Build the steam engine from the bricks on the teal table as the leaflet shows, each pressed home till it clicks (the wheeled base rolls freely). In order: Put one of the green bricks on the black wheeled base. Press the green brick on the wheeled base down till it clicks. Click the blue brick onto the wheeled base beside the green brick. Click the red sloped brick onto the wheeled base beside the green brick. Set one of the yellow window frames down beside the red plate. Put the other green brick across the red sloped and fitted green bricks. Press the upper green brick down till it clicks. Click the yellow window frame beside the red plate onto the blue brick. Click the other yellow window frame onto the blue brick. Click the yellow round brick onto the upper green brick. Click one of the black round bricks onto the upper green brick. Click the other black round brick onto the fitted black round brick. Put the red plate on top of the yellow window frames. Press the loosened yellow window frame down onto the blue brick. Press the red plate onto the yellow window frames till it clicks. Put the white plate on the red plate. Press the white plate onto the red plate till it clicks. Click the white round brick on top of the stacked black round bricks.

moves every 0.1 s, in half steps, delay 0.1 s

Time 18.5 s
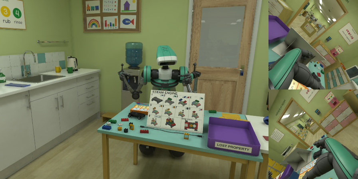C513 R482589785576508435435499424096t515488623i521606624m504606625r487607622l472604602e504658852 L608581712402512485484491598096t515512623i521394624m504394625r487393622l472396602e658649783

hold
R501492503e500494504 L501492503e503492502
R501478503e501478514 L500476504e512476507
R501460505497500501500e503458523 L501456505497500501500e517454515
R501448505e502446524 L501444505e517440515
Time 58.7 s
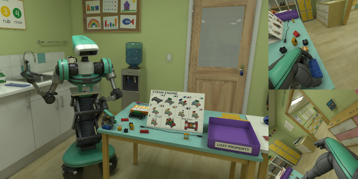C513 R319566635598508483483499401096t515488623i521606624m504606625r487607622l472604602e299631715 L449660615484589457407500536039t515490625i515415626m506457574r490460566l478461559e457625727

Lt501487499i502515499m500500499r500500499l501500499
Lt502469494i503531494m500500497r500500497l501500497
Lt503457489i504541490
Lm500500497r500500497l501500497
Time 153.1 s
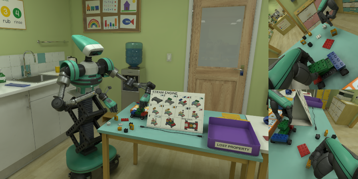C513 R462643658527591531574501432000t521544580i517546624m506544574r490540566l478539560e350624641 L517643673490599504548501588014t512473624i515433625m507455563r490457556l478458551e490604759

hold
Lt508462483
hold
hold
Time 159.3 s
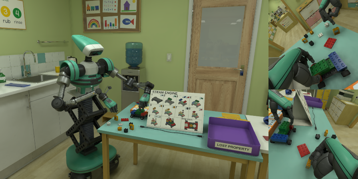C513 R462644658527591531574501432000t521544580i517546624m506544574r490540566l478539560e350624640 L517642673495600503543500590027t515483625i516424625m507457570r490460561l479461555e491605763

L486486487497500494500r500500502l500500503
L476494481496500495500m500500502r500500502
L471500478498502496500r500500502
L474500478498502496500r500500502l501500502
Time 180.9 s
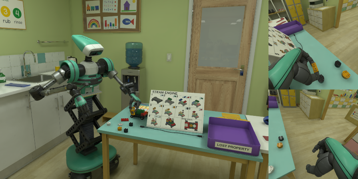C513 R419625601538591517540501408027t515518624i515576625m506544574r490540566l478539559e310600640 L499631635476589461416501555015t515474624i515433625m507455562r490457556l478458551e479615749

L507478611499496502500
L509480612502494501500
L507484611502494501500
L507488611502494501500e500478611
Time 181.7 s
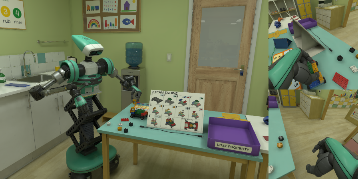C513 R419625601538591517540501408027t515518624i515576625m506544574r490540566l478539559e310600640 L502625681480589458411502546015t515474624i515433625m507455562r490457556l478458551e479611793

L502560520
L501550505
L500530500
hold
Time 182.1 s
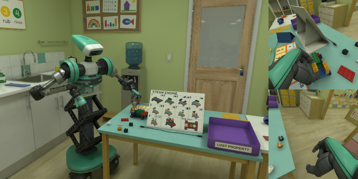C513 R419625601538591517540501408027t515518624i515576625m506544574r490540566l478539559e310600640 L503636687481589458410502544015t515474624i515433625m507455562r490457556l478458551e474611801

hold
hold
L505504503503498502500
L509508505505498503500
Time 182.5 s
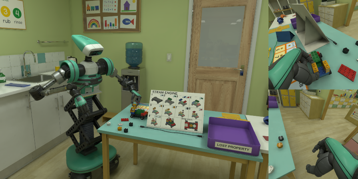C513 R419625601538591517540500408027t515518624i515576625m506544574r490540566l478539559e310600640 L503638687481589458410502544015t515474624i515433625m507455562r490457556l478458551e474611802

L507512504
L503512502
L499508502
hold
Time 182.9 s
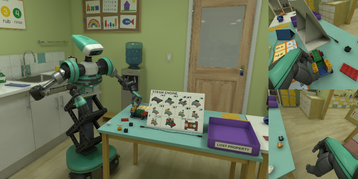C513 R419625601538591517540500408027t515518624i515576625m506544574r490540566l478539559e310600640 L504640688480589460410500543015t515474624i515433625m507455562r490457556l478458551e474611801

L500500500
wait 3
L501498498
L501498498500502500500
L500500500
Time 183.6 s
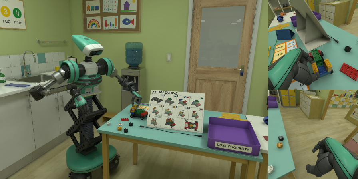C513 R419625601538591517540500408027t515518624i515576625m506544574r490540566l478539559e310600640 L504640688480589460410500543015t515474624i515433625m507455562r490457556l478458551e474611801

L500504500
L500506500
L500508500
L502508501
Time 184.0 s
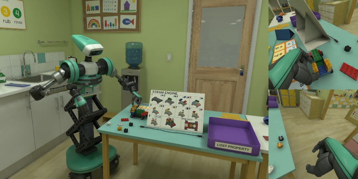C513 R419625601538591517540500408027t515518624i515576625m506544574r490540566l478539559e310600640 L504641688480589460410500544015t515474624i515433625m507455562r490457556l478458551e474611801

L501510503
L499512502
L499514502
L499514502
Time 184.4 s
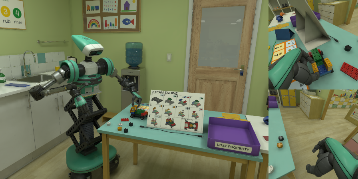C513 R419625601538591517540500408027t515518624i515576625m506544574r490540566l478539559e310600640 L504642688480589459410500544015t516474624i515433625m507455562r490457556l478458551e473612801

L500500500500500500500
hold
hold
hold
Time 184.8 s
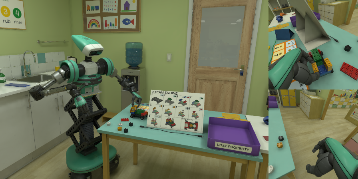C513 R419625601538591517540501408027t515518624i515576625m506544574r490540566l478539559e310600640 L504642688480589459410500544015t516474624i515433625m507455562r490457556l478458551e473612802

hold
Lt500480494
hold
Lt500485496i503514496
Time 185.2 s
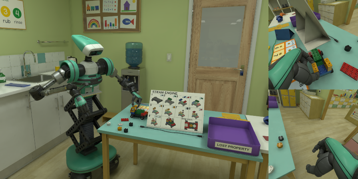C513 R419625601538591517540500408027t515518624i515576625m506544574r490540566l478539559e310600640 L504642688480589459410500544015t515474624i515433625m507455562r490457556l478458551e473612801

L499500502t500495499i501505499
Lt500501500i500499500
L500498500t500502500
Lt500502500i500499500
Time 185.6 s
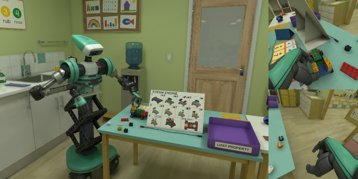C513 R419625601538591517540500408027t515518624i515576625m506544574r490540566l478539559e310600640 L504642688480589459410500544017t516475624i515432625m507455562r490457556l478458551e473611802

L500496500t500502500i500498500
L500492500t500505500i500495500m500501502r500501501l500501501
L500474500t500504500m500501506r500501502l501502504
L499458495r500502506l500501503
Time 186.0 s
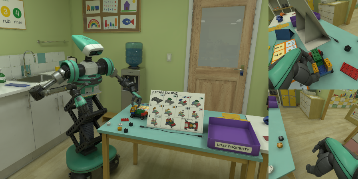C513 R419625601538591517540500408027t515518624i515576625m506544574r490540566l478539559e310600640 L504641688480589459410500544023t516479624i515428625m507455564r490457556l478459551e474611801

L488452465m499500506r500501504l501502505
L476458433m499500506r500503504l500500503
L468472412502498501500r500502504l500500503
L466486404l500500502
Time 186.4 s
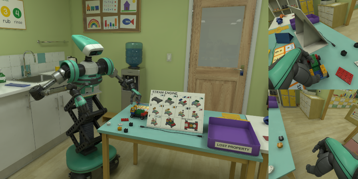C513 R419625601538591517540500408027t515518624i515576625m506544574r490540566l478539559e310600640 L501633681480589459410500544025t515481624i515426625m506456571r490459561l478460556e476614793

L463496400m500500502
L462502402r500499501l501500501
L464506403r500499501l501500501e493512405
L464508403r500499501e491506409
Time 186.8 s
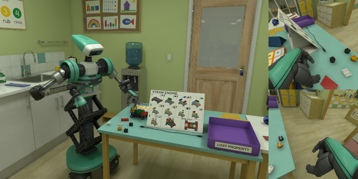C513 R419625601538591517540500408027t515518624i515576625m506544574r490540566l478539559e310600640 L493632658480589460410499544025t516481624i515426625m506456574r490460565l478460558e476621766

L464512403l500501501e485502410
L464516403
L466518404
L465522405e490478422
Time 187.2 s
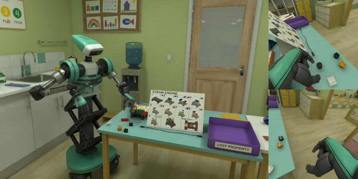C513 R419625601538591517540500408027t515518624i515576625m506544574r490540566l478539559e310600640 L486634640480590460410499544025t516481624i515426625m506456574r490460566l478461560e474620751

L465528405e490472425
L469532410497498501500e478476427
L471540418e467484434
L476544430
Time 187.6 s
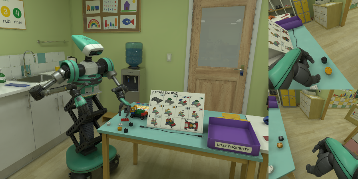C513 R419625601538591517540500408027t515518624i515576625m506544574r490540566l478539559e310600640 L479640620480589460410499544025t516481624i515426625m506456574r490460566l478461560e470616734

L484544456
L494538483
L501526498
hold
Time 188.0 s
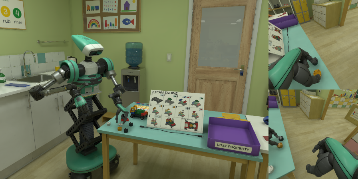C513 R419625601538591517540501408027t515518624i515576625m506544574r490540566l478539559e310600640 L475648610480589460410499543025t516481624i515426625m506456574r490460566l478461560e464614726

hold
hold
L496516500501500498500
L493530500
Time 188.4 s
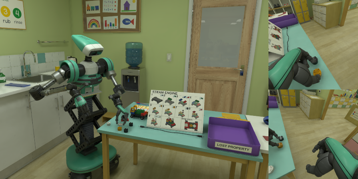C513 R419625601538591517540501408027t515518624i515576625m506544574r490540566l478539559e310600640 L475650610480589459410499543025t516481624i515426625m506456574r490460566l478461560e464614726

L493538500
L497534501498502499500e504502505
L497528501e512496503
L502520501e511494502
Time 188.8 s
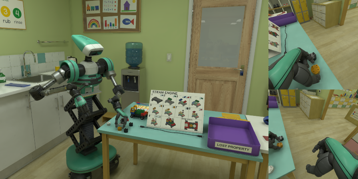C513 R419625601538591517540501408027t515518624i515576625m506544574r490540566l478539559e310600640 L474657610481589460410500544025t516481624i515426625m506456574r490460566l478461560e463615726

L500510500e504496500
hold
hold
hold
Lt500495500i500505500
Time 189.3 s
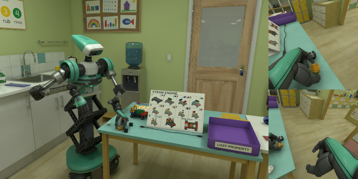C513 R419625601538591517540500408027t515518624i515576625m506544574r490540566l478539559e310600640 L474659610480589459410500544025t516481624i515426625m506456574r490460566l478461560e464615727

Lt500489500i500510500
Lt499498500i500502500
Lt500490498i501509498m500500498r500500499l501500498
Lt502481494i503518494m500500497r500500497
